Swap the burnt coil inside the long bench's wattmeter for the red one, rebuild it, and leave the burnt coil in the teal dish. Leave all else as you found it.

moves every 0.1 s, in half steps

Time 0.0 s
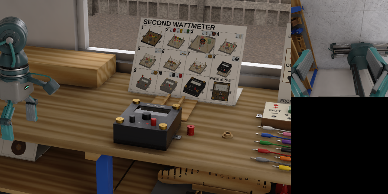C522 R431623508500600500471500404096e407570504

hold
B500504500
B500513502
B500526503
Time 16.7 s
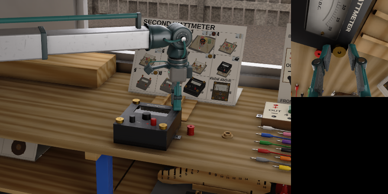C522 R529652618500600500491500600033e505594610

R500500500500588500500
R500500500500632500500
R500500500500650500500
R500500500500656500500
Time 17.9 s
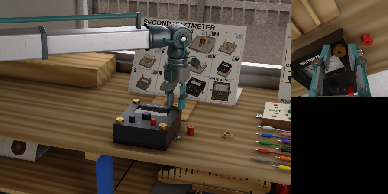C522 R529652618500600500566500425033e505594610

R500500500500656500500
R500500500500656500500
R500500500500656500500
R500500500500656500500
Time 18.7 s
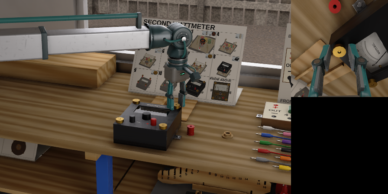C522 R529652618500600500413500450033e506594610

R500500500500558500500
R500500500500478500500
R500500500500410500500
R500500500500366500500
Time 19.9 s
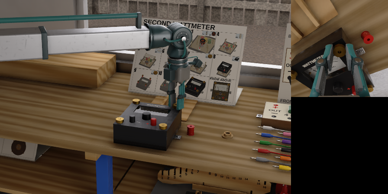C522 R529652618500600500576500435024e506594610

R500500500500342500500
R500500500501342501500
R500500500501344501500
R500500500501344501500
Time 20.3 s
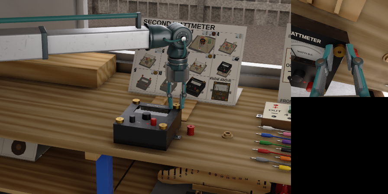C522 R529652618500600500600500508024e505594610

R500500500501344501500
R500500500500344500500
R500500500500344500500
R500502500500344500500
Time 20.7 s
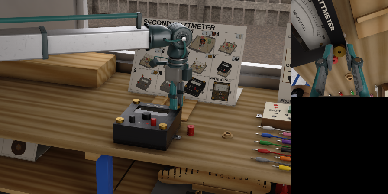C522 R529652618500600500557500582024e506594610

R500502500500350500510
R500502500500388500500
R500502500500434500500
R500500500500472500500
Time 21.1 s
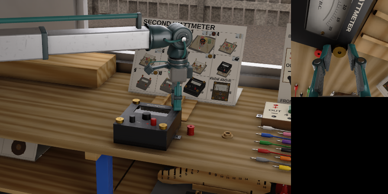C522 R529652618500600500489500599034e506595610

hold
hold
R500500500
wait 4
R500500500500550500500
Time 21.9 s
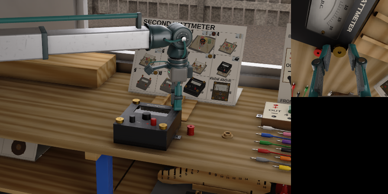C522 R529652618500600500487500599034e506594610

R500500500500600500500
R500500500500640500500
R500500500500652500500
R500500500500656500500
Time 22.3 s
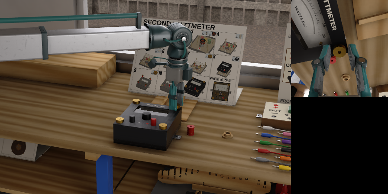C522 R529652618500600500559500581034e506594610

R500500500500656500500
R500500500500656500500
R500500500500656500500
R500500500500656500500
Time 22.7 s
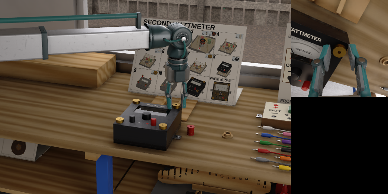C522 R529652618500600500600500505034e505594610

R500500500500656500500
R500500500500656500500
R500500500500656500500
R500500500501656501500
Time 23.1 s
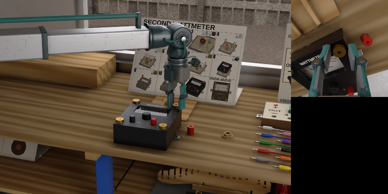C522 R529652618500600500566500425034e505594610

R500500500501656501500
R500500500500656500500
R500500500500656500500
R500500500500656500500
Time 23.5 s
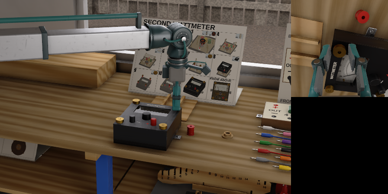C522 R529652618500600500483500401034e506594610

R500500500500658500500
R500500500500658500500
R500500500500650500479
R500500500500610500500
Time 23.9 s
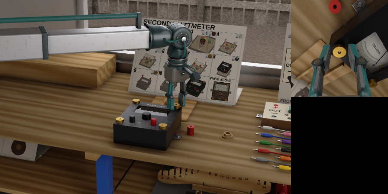C522 R529652618500600500413500451034e506594610

R500500500500556500500
R500500500500478500500
R500500500500412500500
R500500500500368500500
